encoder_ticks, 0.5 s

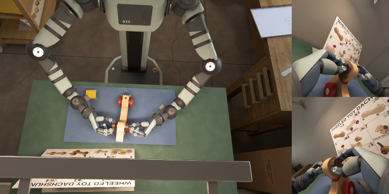R joints 73 44 58 84 -44 -8 -13, 574 -88 124, 7 100 -5, 100 -7 6, 19, tips 13 22 105, 19 54 105, 6 54 104, -8 36 47. L joints 70 31 63 74 -39 -14 -7, 580 -4 125, -9 -100 2, -100 9 0, 0, tips 13 -34 105, 20 -44 106, 5 -45 105, -8 -34 55. Torso joints 790. Base. Camera 752 6 1065, -32 6 -95, -1 100 6
2874,2547,2704,3003,1547,1954,1897,19,13,22,105,19,54,105,6,54,104,-8,36,47,2842,2400,2770,2888,1603,1892,1972,0,13,-34,105,20,-44,106,5,-45,105,-8,-34,55,790,0,0,2048

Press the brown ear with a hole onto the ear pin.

2874,2547,2704,3003,1547,1954,1897,4,16,51,93,18,41,101,5,40,98,-8,36,47,2842,2393,2771,2889,1604,1898,1969,0,16,-65,89,16,-29,99,4,-31,98,-8,-34,52,790,0,0,2048
